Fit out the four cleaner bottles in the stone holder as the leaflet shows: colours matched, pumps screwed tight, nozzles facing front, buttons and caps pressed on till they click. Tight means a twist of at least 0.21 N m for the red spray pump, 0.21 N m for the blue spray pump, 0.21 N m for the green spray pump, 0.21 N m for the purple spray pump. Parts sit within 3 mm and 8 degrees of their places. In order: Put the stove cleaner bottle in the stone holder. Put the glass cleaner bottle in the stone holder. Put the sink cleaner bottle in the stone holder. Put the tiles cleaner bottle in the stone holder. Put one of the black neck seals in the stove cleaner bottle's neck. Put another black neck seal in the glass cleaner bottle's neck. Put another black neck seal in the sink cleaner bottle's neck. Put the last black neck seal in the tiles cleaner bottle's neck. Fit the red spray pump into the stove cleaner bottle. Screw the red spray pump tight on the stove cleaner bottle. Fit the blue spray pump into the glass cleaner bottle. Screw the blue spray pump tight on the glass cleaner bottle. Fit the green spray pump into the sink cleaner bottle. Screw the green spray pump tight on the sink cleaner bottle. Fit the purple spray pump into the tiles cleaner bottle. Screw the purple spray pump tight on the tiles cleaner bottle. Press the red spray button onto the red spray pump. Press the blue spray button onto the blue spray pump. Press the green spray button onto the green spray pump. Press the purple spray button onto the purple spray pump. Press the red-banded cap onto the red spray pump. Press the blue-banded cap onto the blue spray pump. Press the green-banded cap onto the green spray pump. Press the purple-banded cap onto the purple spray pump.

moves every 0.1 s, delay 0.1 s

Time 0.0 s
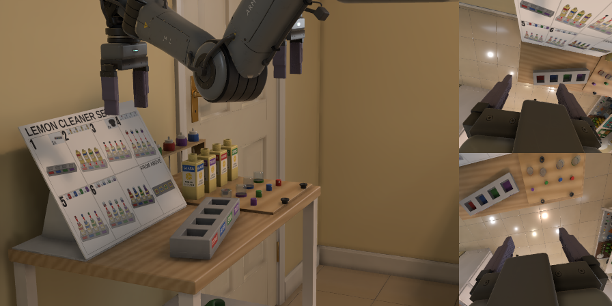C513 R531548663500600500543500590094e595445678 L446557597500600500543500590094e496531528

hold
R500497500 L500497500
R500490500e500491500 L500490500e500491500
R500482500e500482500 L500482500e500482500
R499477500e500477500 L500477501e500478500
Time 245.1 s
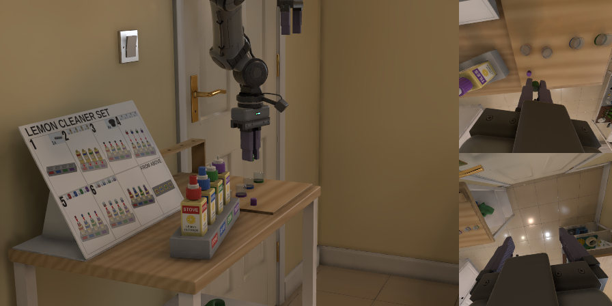C513 R550531841500600500543500590094e614429856 L507596675500600500566500575015e496488610

L479475456500494500500
L479479455500494500500
L480481455500494500500
L479483454500494500500
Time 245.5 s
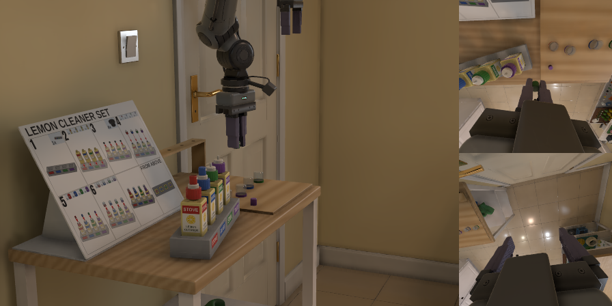C513 R550531841500600500543500590094e614429856 L498587658500600500560500580015e502470596

L479486453500494500500
L479492455500495500500
L482499460500495500500
L488508473500496500500
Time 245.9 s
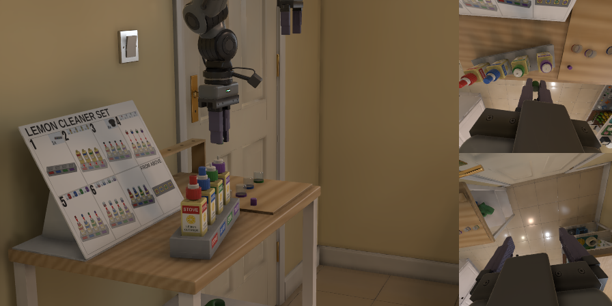C513 R550532841500600500543500590094e614429856 L489583639501600500553499585015e508458590

L494513486
L498510495
hold
hold
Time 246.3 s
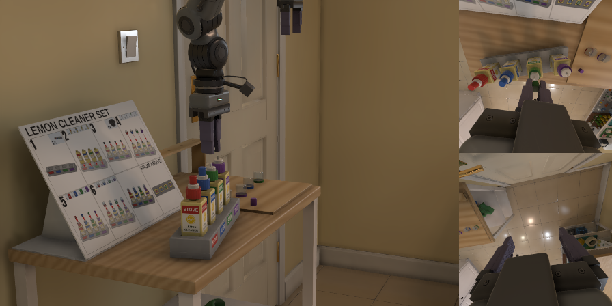C513 R550531841500600500543500590094e614429856 L486586633501600500551499586015e508459590

hold
L499506500
L499512500
L500513500
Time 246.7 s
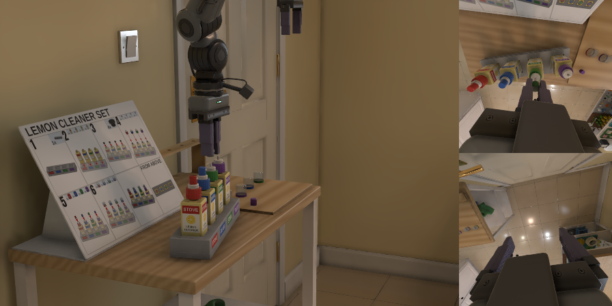C513 R550531841500600500543500590094e614429856 L486590633501600500551499586015e507461590

L500510499
L500507500
L500506500
L500507500
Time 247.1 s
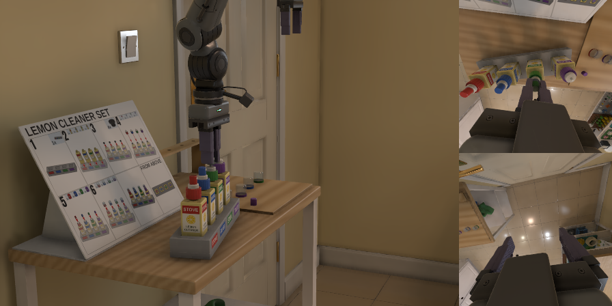C513 R550531841500600500543500590094e614429856 L486592633500600500551499586015e507463591

L500508500
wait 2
L500502500
L500501500500500500511
hold
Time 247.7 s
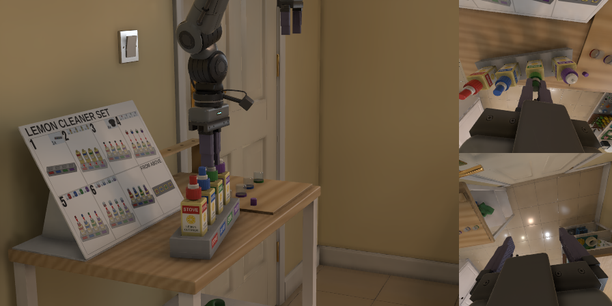C513 R550532841500600500543500590094e614429856 L486594633501600500551499586015e506464592

hold
hold
hold
L500499500
hold
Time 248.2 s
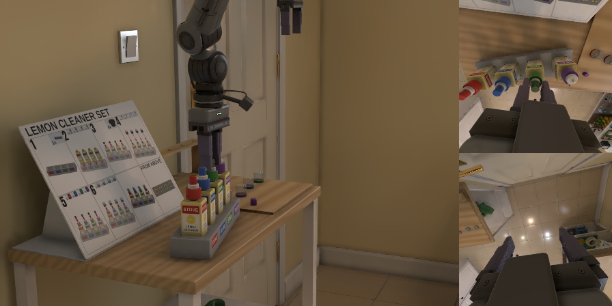C513 R550531841500600500543500590094e614429856 L486594633501600500551499586026e506464592

hold
hold
L501488501
L502476503500499500500
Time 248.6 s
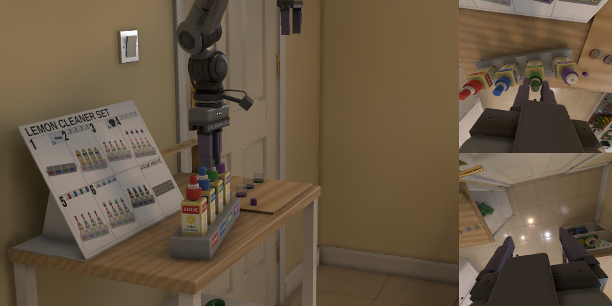C513 R550531841500600500543500590094e614429856 L486592633501600500551499586026e507463591

L506470512500495500500
L513472524500492500503
L521486535500489500500
L525503542500486500500
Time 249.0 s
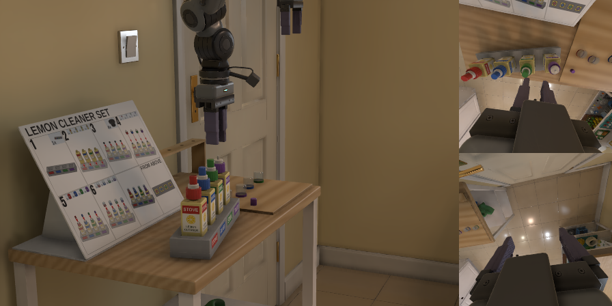C513 R550532841500600500543500590094e614429856 L493581645500600500538500592029e508459590

L526516546500485500500e482533516
L525522544500486500500e480538522
L522527541500487500500
L522533537500488500500
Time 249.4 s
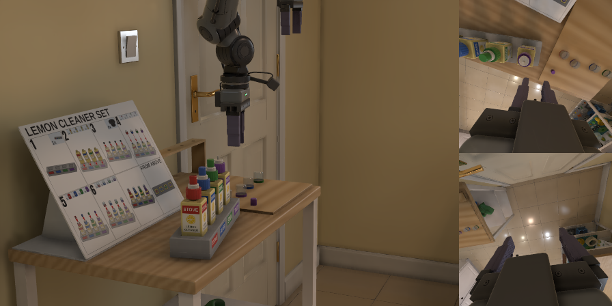C513 R550531841500600500543500590094e614429856 L503590661500600500520500598029e500475599

L519540531500490500500
L515544526500491500500
L511546518500494500500
L507544512500496500500
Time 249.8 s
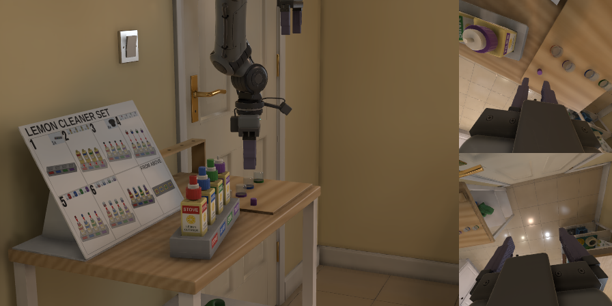C513 R550531841500600500543500590094e614429856 L511612673500600500506500600029e499494611

L503535505
L501523502e500512511
L500511500
L499503500
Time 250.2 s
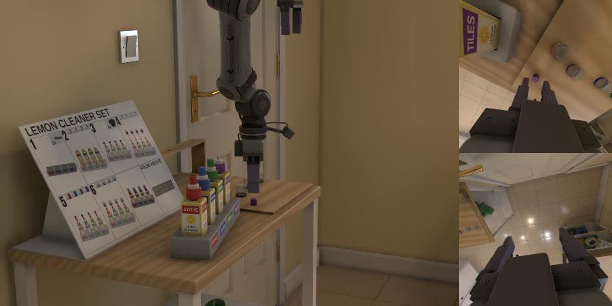C513 R550531841500600500543500590094e614429856 L511620674500600500505500600029e500500616

hold
hold
L500509500
L500517500
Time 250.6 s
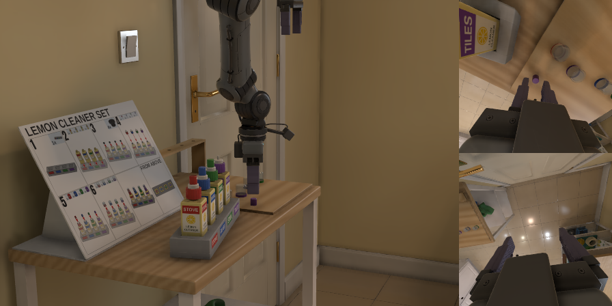C513 R550531841500600500543500590094e614429856 L511622674500600500505500600029e500501616

L501517501
L500513500
L500508500
hold
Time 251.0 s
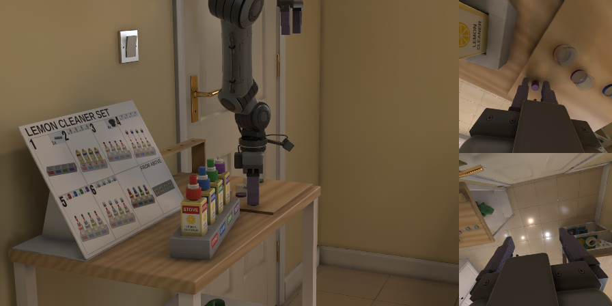C513 R550531841500600500543500590094e614429856 L511628674500600500505500600029e501504619

hold
L500500500500500500471
L500500500
hold
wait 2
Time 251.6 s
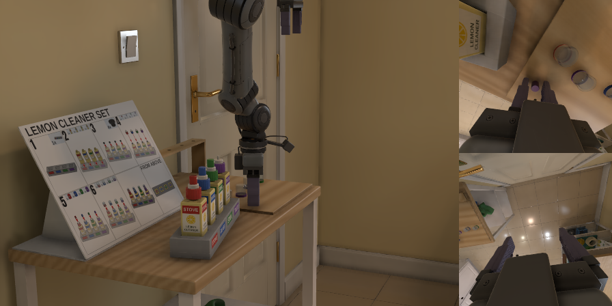C513 R550531841500600500543500590094e614429856 L511628674500600500505500600018e501504619

hold
hold
hold
L499489499500501500500
L498476497500502500500
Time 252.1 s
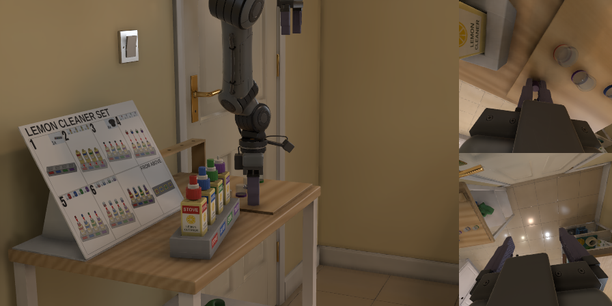C513 R550531841500600500543500590094e614429856 L511626674500600500506500600015e501503618

L494465493500505500500
L492458490500509500500e492470481
L487455486500513500500
L484456483500516500500
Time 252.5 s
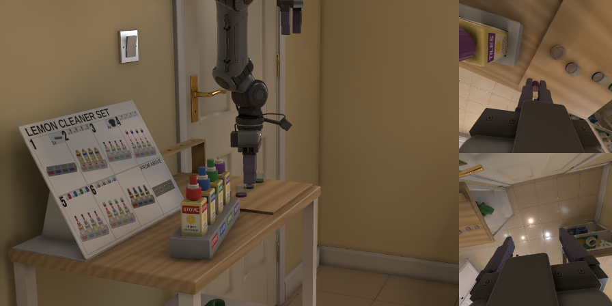C513 R550531841500600500543500590094e614429856 L506606669500600500522500598015e498491609

L484460481499518500500
L484463481499518500500
L483467481500518499500
L483470480500518499500
